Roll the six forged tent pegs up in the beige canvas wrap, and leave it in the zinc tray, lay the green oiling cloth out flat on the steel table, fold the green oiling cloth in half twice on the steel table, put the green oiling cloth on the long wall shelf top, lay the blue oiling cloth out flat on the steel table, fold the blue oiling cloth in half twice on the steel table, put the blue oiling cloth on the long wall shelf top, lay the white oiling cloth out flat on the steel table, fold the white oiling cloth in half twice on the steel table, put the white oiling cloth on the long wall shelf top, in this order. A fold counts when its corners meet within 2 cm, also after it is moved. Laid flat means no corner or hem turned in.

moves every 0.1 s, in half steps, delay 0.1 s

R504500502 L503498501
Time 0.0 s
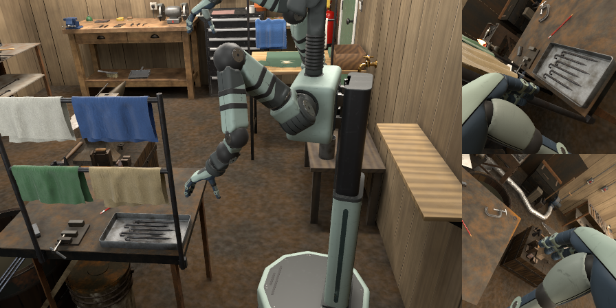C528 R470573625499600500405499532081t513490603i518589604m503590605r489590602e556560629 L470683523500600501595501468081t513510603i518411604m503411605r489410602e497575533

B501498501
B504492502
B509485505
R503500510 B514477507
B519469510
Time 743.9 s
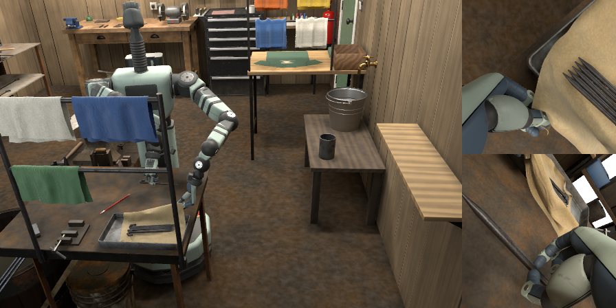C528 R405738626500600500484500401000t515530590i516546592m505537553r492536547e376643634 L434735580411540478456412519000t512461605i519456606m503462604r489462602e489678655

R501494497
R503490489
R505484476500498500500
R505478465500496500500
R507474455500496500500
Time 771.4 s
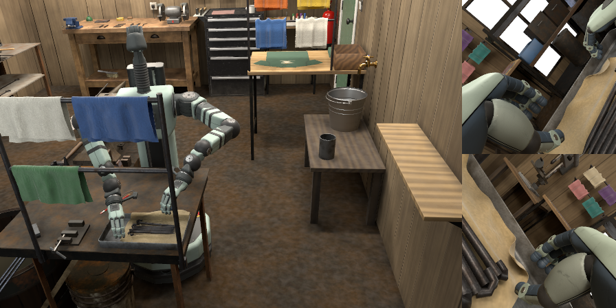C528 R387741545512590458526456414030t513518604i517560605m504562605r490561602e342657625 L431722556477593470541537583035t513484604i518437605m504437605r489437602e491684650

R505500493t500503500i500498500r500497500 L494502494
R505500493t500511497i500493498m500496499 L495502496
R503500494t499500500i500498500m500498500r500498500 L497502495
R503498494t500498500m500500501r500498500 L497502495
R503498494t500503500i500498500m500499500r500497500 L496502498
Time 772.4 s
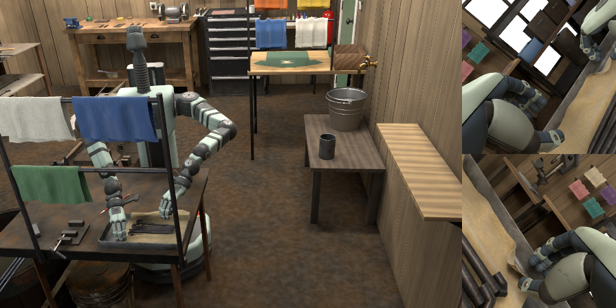C528 R390741541512590458526456414017t513525604i517553605m504555605r490554602e345661624 L430724552477593470541537583035t513484604i518437605m504437605r489437602e487684647

R500494500t500502500i500499500r500498500
Rt501511497i500494499m500496499r500496500 L498498501
Rt500499500i500501500m499500500r499500500
Rt500507498i500497499m500497499r500498500
Rt499495502i500502501m500500501r500503500
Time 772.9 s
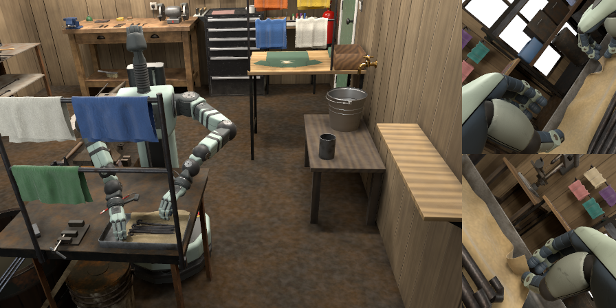C528 R390740541512590458526456414008t513531603i517550604m503552605r490550602e345660624 L430725552477593470541537583035t513484604i518437605m504437605r489437602e487685647

hold
hold
hold
hold
R498500504r500499500
Rt500501500i500499500m500499500r500498500
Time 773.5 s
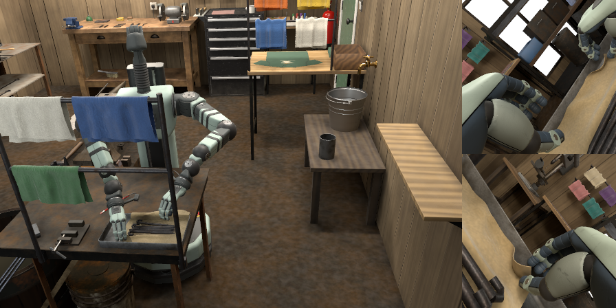C528 R390740541512590458526456414013t512527605i517552605m503553606r490553602e345660624 L430725552477593470541537583035t513484604i518437605m504437605r489437602e487685647

R498502505
R498504508t500502500i500498500m500498500
R498504508r500499500
R497504506m500498500r500499500
R498504505r500499500
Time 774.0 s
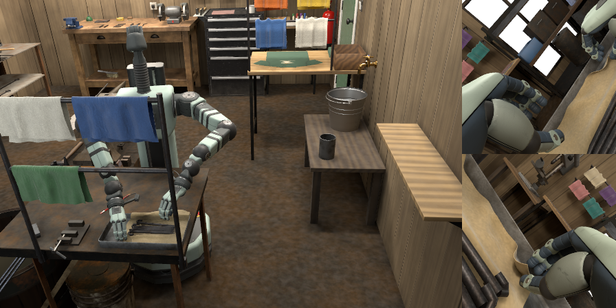C528 R390741542512590458526456414010t512528605i517550605m503551606r490551602e345660624 L430725552477593470541537583035t513484604i518437605m504437605r489437602e487685647

hold
hold
hold
Rt500505500i500496500m500496500r500497500
Rt500506500i500495500m500494500r500495500
Rt500506500i500494500m500494500r500495500
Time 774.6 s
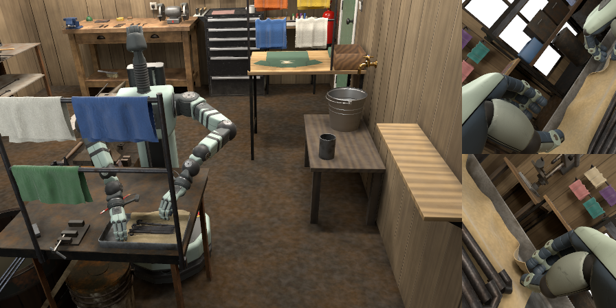C528 R390742542512590458526456414005t512531605i517548606m503548606r490549602e345661624 L430725552477593470541537583035t513484604i518437605m504437605r489437602e487685647

Rt500507500i500494500m500494500r500495500
Rt500507499i500494499m500494499r500495500
Rt500508499i500493498m500493499r500495500
Rt501513496i500492497m500493497r500495500
Rt503525491i499486495m501490495
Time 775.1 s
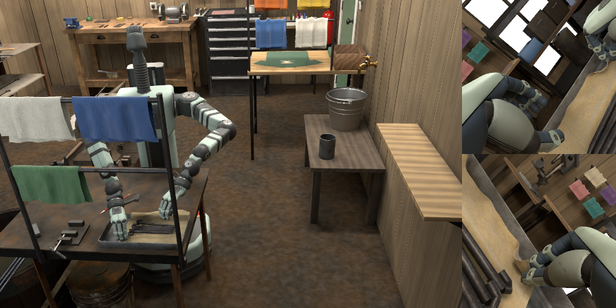C528 R390742542512590458526456414000t512533606i518544606m503543608r490540602e345661624 L430725552477593470541537583035t513484604i518437605m504437605r489437602e487685647

Rt504534485i498481492m502487493
Rt504536483i496481491m502487493
hold
Ri497481491
Rm501491495
hold
R498496504
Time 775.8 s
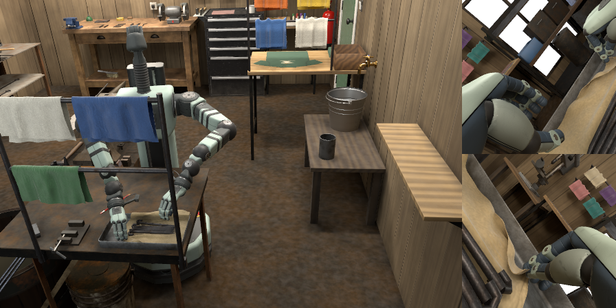C528 R390742542512590458526456414000t511540604i518543606m503539606r490538602e345661624 L430725552477593470541537583035t513484604i518437605m504437605r489437602e487685647

R498494504502502499500
R497488502
R495484503503504501500
R494480506504504502500
R493478508505504502500
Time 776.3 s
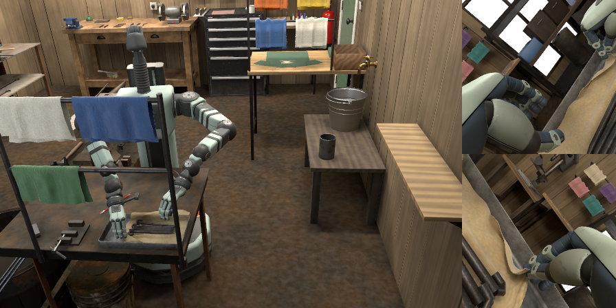C528 R389739543511591460524458412000t511540604i518543606m503539606r490538602e344658625 L430725552477593470541537583035t513484604i518437605m504437605r489437602e487685647

R494478510505506502500
R493480511505506502500
R493482513504506500500
R493484513503506501500
R494484517504506502500
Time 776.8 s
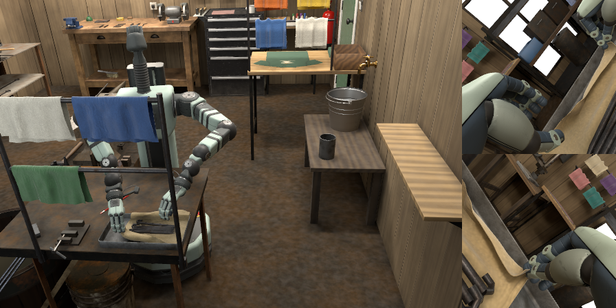C528 R388735545509592463520462410000t511541604i518543606m503539606r490538602e344653626 L430725552477593470541537583035t513484604i518437605m504437605r489437602e487685647

R496484521505506502500
R495486519504506500500
R495490519503506501500e494494501
R494494515
R499496510
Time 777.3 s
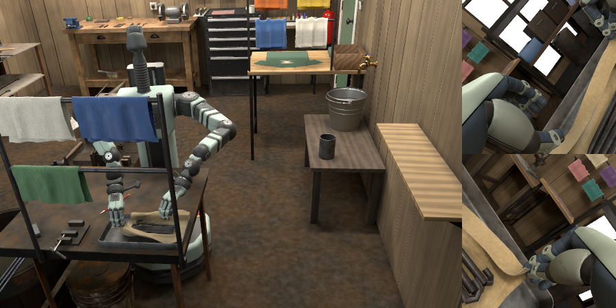C528 R387732550506594466516465408000t511541604i518543606m503539606r490538602e343648627 L430725552477593470541537583035t513484604i518437605m504437605r489437602e487684647

R499498507502500499500
hold
hold
L501502502
L504506502497498499500
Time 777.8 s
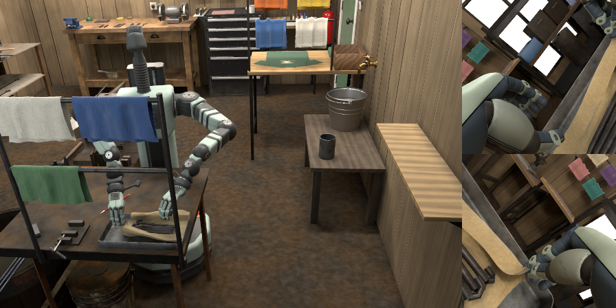C528 R387732551506594466516466407000t511541604i518543606m503539606r490538602e342648628 L430725552477593470541537583035t513484604i518437605m504437605r489437602e487685647

L509514504493496499500e504524507
R498498501 L514520504491494500500
L518528504488492500500
L518528504487492501500
L515530503487492501500
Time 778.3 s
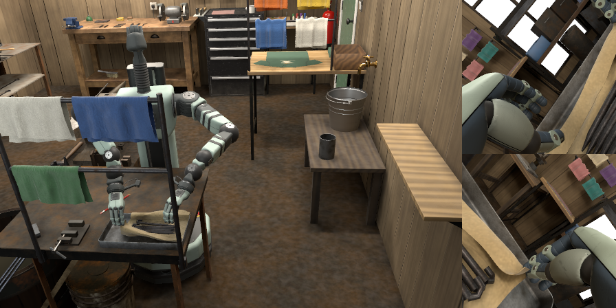C528 R387732551506594466516466407000t511541604i518543606m503539606r490538602e342648628 L434731552479589461536545582035t513484604i518437605m504437605r489437602e490691651

L511528503488492500500
L508526502492494498500m500501500
L504524500495498498500t500499500i500501500r500501500
L503524498t500496500i500502500
L501526497t500499500i500501500
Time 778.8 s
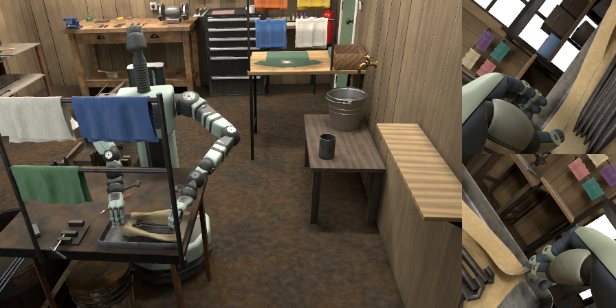C528 R387732551506594466516466407000t511541604i518543606m503539606r490538602e342648628 L437738551481587454533550580034t513484604i518438605m504438605r489437602e491695653

L500520496
L497514495r500501500
L498506492t500496500i500502500m500501500
L497502490t500500501i500501500r500502500
L496498489t500497500i500502500m500502500r500503500
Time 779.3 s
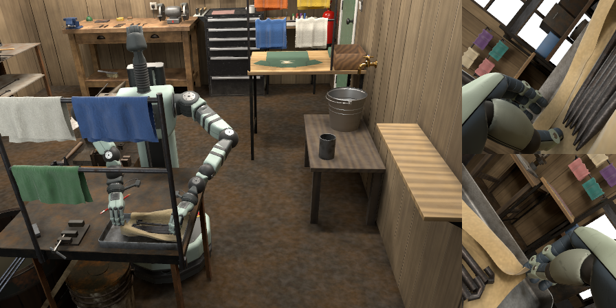C528 R387732551506594466516466407000t511541604i518543606m503539606r490538602e342648628 L437742549481587454533550580030t513481604i518439605m504438605r489439602e488697652

L494498485t500490498i500506499m500504499r500506500
L495498482t500499500i500499500m499500500r500501500
L493498483t500495499i500503500m500502500r500503500
L493498488t500503501i500500501m500501501r500499500
L495496491t500499500i500501500m500501500r500502500
